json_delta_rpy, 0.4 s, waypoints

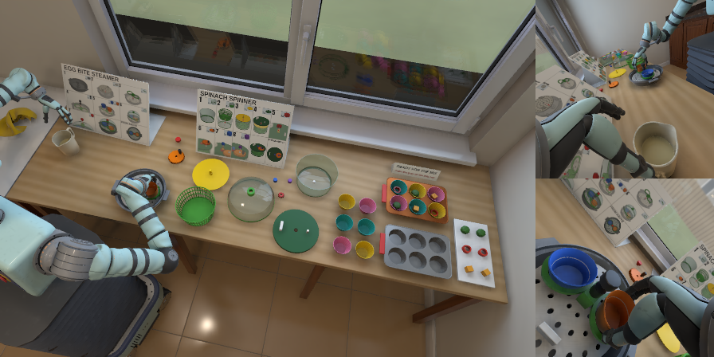R 451 -108 69, 1 -2 -100, 96 27 1, 58, tips 13 5 104, 18 76 106, 3 75 105. L 509 387 162, -39 -17 -91, -40 91 0, 81, tips 13 10 103, 17 -88 105, 3 -89 106. Base. Camera 26 -831 1354, 47 21 -86, 45 -89 3

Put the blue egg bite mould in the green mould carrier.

{"right": {"position": {"x": -0.1, "y": 0.8, "z": -8.8}, "grip": 0.54, "thumb": {"thumb_x": 0.4, "thumb_y": 9.0, "thumb_z": 0.0}, "index": {"index_x": -0.2, "index_y": -4.2, "index_z": 0.0}, "middle": {"middle_x": -0.1, "middle_y": -4.6, "middle_z": -0.1}}, "left": {"thumb": {"thumb_x": -0.1, "thumb_y": 0.2, "thumb_z": 0.5}, "index": {"index_x": 0.0, "index_y": -1.8, "index_z": -0.2}, "middle": {"middle_x": 0.0, "middle_y": -0.2, "middle_z": 0.0}}, "base": {"forward": -0.1, "left": 0.1, "turn_left": 0.0}}
